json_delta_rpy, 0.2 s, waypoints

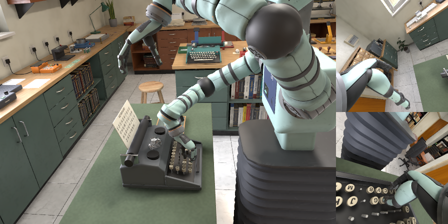R 374 16 74, 6 -4 -100, -80 60 -7, 11, tips 13 23 104, 13 56 106, 5 37 63. L 468 240 545, 0 0 -100, -87 -50 0, 81, tips 13 10 103, 18 -89 104, 3 -90 105. Base. Camera 306 888 746, 14 -88 -46, -99 -12 -7

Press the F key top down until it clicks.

{"right": {"position": {"x": -0.6, "y": -0.2, "z": -12.1}, "rotation": {"roll": -0.1, "pitch": 0.2, "yaw": 0.0}, "thumb": {"thumb_x": 0.0, "thumb_y": 0.1, "thumb_z": 0.2}, "index": {"index_x": 0.0, "index_y": -0.8, "index_z": 0.0}, "middle": {"middle_x": 0.0, "middle_y": 0.4, "middle_z": -0.7}}, "left": {"position": {"x": -0.2, "y": -0.1, "z": -0.1}, "rotation": {"roll": 0.1, "pitch": 0.1, "yaw": 0.0}}, "base": {"forward": 0.1, "left": 0.1, "turn_left": 0.0}}
